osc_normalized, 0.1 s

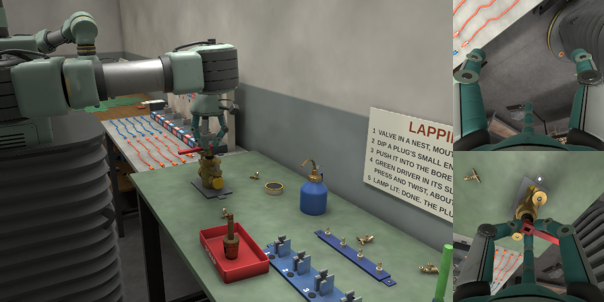R 495 -3 134, -3 1 -100, -100 3 3, 20, tips 0 -19 146, 16 10 146, -15 9 146. L 248 409 221, 0 0 -100, 0 -100 0, 142, tips 0 82 147, 71 -41 147, -71 -41 147. Base. Camera 104 -958 468, 40 86 -32, 90 -43 -3

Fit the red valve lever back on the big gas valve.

[0.000, 0.000, -0.007, 0.000, 0.000, 0.000, 0.92, 0.000, 0.000, 0.000, 0.000, 0.000, 0.000, 0.000, 0.000, 0.000, 0.000, 0.000, 0.000, 0.000, 0.000, 0.000, -1.00, 0.000, 0.000, 0.000, 0.000, 0.000, 0.000, 0.000, 0.000, 0.000, 0.000, 0.000, 0.000]
